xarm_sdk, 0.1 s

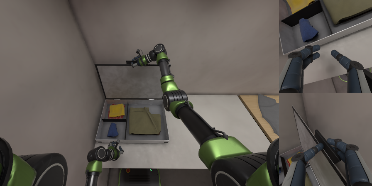R 807 51 502, 56 65 -51, 82 -54 20, 9, tips 0 -13 144, 12 12 145, -12 13 145. L 277 168 143, 50 0 -86, -41 -88 -24, 28, tips 0 23 145, 12 -22 147, -12 -22 147. Base. Head 0 52. Camera 109 1 1003, 62 0 -79, 0 -100 0
right.set_servo_cartesian([807.4, 50.5, 501.6, 158.5, -56.5, 74.8])
right.set_gripper_position(60)
right.move_thumb(0.0, -13.4, 143.9)
right.move_index(11.5, 11.8, 145.0)
right.move_middle(-11.5, 13.2, 144.8)
left.set_servo_cartesian([277.3, 168.0, 142.5, -164.4, -26.3, -31.7])
left.set_gripper_position(191)
left.move_thumb(0.0, 23.3, 145.4)
left.move_index(11.5, -22.0, 146.6)
left.move_middle(-11.5, -22.1, 146.5)
base.move(0.0, 0.0, 0.0)
head.move(0.1, 51.9)

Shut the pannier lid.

right.set_servo_cartesian([790.5, 50.8, 504.9, 153.4, -57.7, 78.6])
right.set_gripper_position(0)
right.move_thumb(0.0, -2.6, 140.0)
right.move_index(11.5, 4.8, 142.0)
right.move_middle(-11.5, 6.4, 143.0)
left.set_servo_cartesian([277.1, 167.8, 142.7, -164.4, -26.3, -31.7])
left.set_gripper_position(190)
left.move_thumb(0.0, 23.3, 145.3)
left.move_index(11.5, -21.9, 146.7)
left.move_middle(-11.5, -22.0, 146.6)
base.move(0.1, 0.0, 0.0)
